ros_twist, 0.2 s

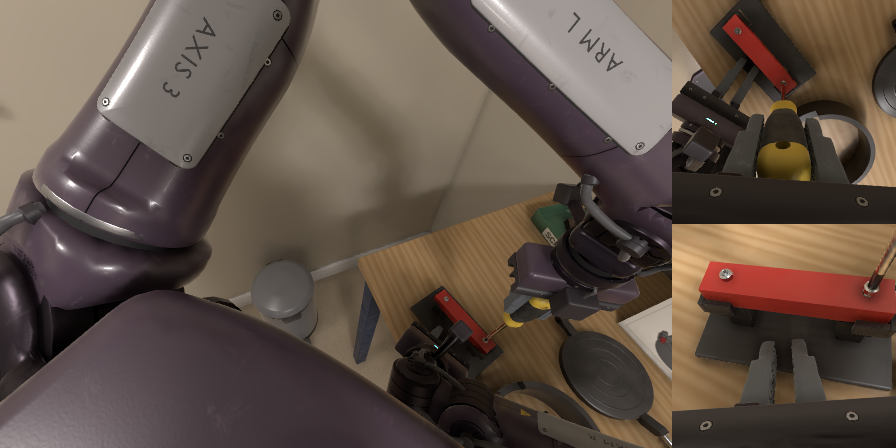R 385 -12 884, 73 -7 -68, -10 -100 0, 13. L 407 -72 1083, 1 0 -100, 41 -91 0, 32. Base. Camera 111 44 1509, 48 35 -80, 60 -80 0

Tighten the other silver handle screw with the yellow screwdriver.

right_twist: {linear: {x: 0.000, y: 0.000, z: 0.000}, angular: {x: 0.00, y: 0.00, z: 0.00}}
right_gripper: {position: 0.013}
left_twist: {linear: {x: 0.000, y: -0.005, z: 0.000}, angular: {x: 0.01, y: 0.03, z: -2.03}}
left_gripper: {position: 0.000}
cmd_vel: {linear: {x: 0.000, y: 0.000}, angular: {z: 0.00}}
